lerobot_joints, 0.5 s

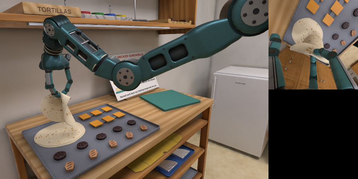R joints -26 57 74 -20 -94 -159, 626 217 189, 1 -3 -100, -100 6 -1, 65, tips 0 -103 144, 8 5 152, -9 5 152. Torso joints 657. Base. Camera 13 546 384, 59 -76 -28, -79 -61 -3
{"j1.pos": -25.8, "j2.pos": 57.1, "j3.pos": 73.6, "j4.pos": -19.8, "j5.pos": -94.3, "j6.pos": -159.3, "grip.pos": 44, "thumb_x.pos": 0.0, "thumb_y.pos": -102.6, "thumb_z.pos": 143.8, "index_x.pos": 8.4, "index_y.pos": 4.8, "index_z.pos": 151.6, "middle_x.pos": -8.9, "middle_y.pos": 5.2, "middle_z.pos": 151.8, "t1.pos": 656.7, "forward.pos": 0.0, "left.pos": 0.0, "turn_left.pos": 0.0}

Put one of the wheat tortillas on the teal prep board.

{"j1.pos": -24.8, "j2.pos": 57.0, "j3.pos": 75.3, "j4.pos": -18.0, "j5.pos": -95.6, "j6.pos": -159.3, "grip.pos": 34, "thumb_x.pos": 0.0, "thumb_y.pos": -102.5, "thumb_z.pos": 144.0, "index_x.pos": 0.5, "index_y.pos": 0.5, "index_z.pos": 147.0, "middle_x.pos": -1.0, "middle_y.pos": 0.8, "middle_z.pos": 147.1, "t1.pos": 656.7, "forward.pos": 0.1, "left.pos": 0.0, "turn_left.pos": 0.0}
